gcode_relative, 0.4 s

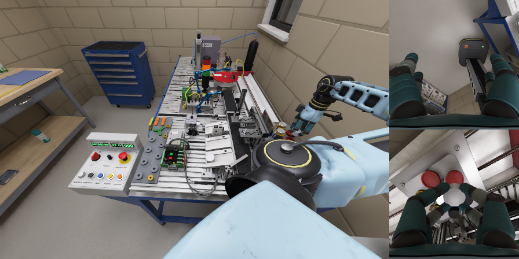R 58 -691 137, 1 1 -100, -20 98 0, 15, tips 20 -14 130, 19 17 130, -19 15 130, -19 -14 130. L 378 300 305, 0 0 -100, 0 -100 0, 112, tips 19 66 131, 19 -66 131, -19 -66 131, -19 66 131. Base. Head -46 46. Camera 107 -59 573, 49 -50 -72, -72 -70 0

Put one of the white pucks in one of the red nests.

T1 G91 G1 X-1.7 Y-1.1 Z-21.6 A0.0 B0.0 C0.0 S0.5
T2 G91 G1 X0.3 Y-0.2 Z-0.1
